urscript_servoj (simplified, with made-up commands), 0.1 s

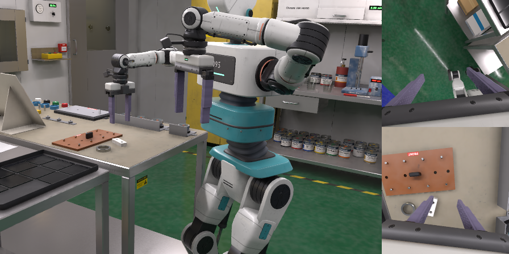R joints 99 96 -102 117 -92 87 96, 325 -462 91, 1 1 -100, -97 -25 -1, 72. L joints 125 51 -101 113 -64 97 -119, 382 218 272, 0 0 -100, 0 -100 0, 128. Torso joints 364. Base. Camera 952 1119 512, -52 -82 -25, -85 52 5
right: servoj([1.7318, 1.6812, -1.7821, 2.0413, -1.6075, 1.5242, 1.6785])
right: rq_move(113)
left: servoj([2.1762, 0.8941, -1.7556, 1.9735, -1.1127, 1.6933, -2.0686])
left: rq_move(0)
set_torso([0.364])
set_base([0.000, 0.000, 0.0000])

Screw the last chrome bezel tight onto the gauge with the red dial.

right: servoj([1.7085, 1.5069, -1.7754, 2.0027, -1.5887, 1.4969, 1.6630])
set_base([0.000, 0.000, 0.0004])
